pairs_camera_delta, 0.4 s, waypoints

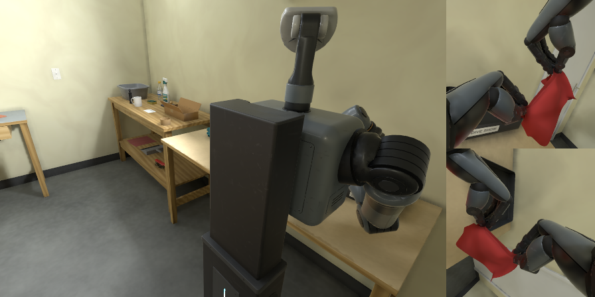R 624 40 875, 55 79 -28, 56 -10 82, 0, tips 17 33 123, 23 47 124, 6 45 124, -13 47 121. L 593 118 947, 63 64 -44, -77 50 -39, 0, tips 15 -36 122, 23 -47 124, 6 -46 124, -13 -47 121. Base. Camera 1448, 2 -92 -40

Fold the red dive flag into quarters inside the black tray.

R: position x=+0 y=+0 z=+0 thumb thumb_x=+4 thumb_y=+32 thumb_z=-15 index index_x=-1 index_y=-20 index_z=-10 middle middle_x=+0 middle_y=-8 middle_z=-5 ring ring_x=+0 ring_y=+0 ring_z=+0 | L: position x=+0 y=+0 z=+0 grip=+28 thumb thumb_x=+2 thumb_y=+16 thumb_z=+2 index index_x=+2 index_y=-23 index_z=+2 middle middle_x=+0 middle_y=-25 middle_z=+1 ring ring_x=-2 ring_y=-24 ring_z=+2 | base forward=+0 left=+0 turn_left=+0.0
